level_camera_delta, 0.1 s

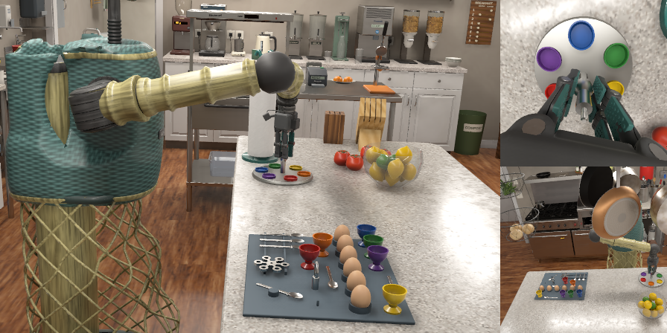R 144 570 2175, -1 100 1, 52 0 86, 25. Base. Camera 665, 1 28 96, 100 -4 0

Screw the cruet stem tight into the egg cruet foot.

R500499500499553500475 B500500500
